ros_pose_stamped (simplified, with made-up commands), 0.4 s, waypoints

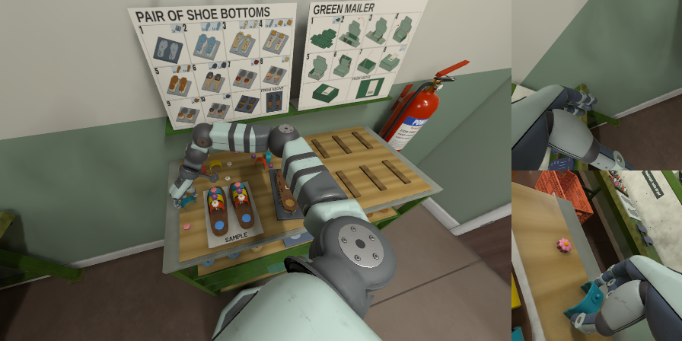R 511 -73 915, 1 1 -100, -2 100 1, 26, tips 13 11 104, 12 63 105, 5 37 54, -8 35 48. L 448 357 1106, 0 0 -100, -100 0 0, 81, tips 13 10 103, 18 -89 104, 3 -89 105, -11 -90 102. Base. Head -41 49. Camera 113 -51 1454, 49 -43 -76, -66 -75 0
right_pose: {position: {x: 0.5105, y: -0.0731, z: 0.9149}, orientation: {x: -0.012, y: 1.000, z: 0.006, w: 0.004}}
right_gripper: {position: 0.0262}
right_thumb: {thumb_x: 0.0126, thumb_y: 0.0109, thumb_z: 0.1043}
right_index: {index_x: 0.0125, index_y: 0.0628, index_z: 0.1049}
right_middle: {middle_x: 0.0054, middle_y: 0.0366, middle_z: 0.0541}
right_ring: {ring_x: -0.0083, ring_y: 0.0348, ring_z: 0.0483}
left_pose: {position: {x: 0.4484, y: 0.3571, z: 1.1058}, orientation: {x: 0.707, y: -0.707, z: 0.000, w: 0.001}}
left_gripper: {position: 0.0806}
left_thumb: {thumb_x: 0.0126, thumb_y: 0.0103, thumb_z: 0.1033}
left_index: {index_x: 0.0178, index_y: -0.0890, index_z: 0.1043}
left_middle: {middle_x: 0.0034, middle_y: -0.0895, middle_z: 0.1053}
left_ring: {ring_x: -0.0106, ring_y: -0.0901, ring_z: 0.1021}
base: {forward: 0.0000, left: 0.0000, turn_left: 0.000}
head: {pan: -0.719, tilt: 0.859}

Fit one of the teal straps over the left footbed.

right_pose: {position: {x: 0.5098, y: -0.0748, z: 0.9499}, orientation: {x: -0.005, y: 1.000, z: 0.006, w: 0.003}}
right_gripper: {position: 0.0112}
right_thumb: {thumb_x: 0.0137, thumb_y: 0.0297, thumb_z: 0.1013}
right_index: {index_x: 0.0146, index_y: 0.0453, index_z: 0.1010}
right_middle: {middle_x: 0.0054, middle_y: 0.0371, middle_z: 0.0535}
right_ring: {ring_x: -0.0083, ring_y: 0.0349, ring_z: 0.0481}
left_pose: {position: {x: 0.4485, y: 0.3570, z: 1.1057}, orientation: {x: 0.707, y: -0.707, z: 0.000, w: 0.001}}
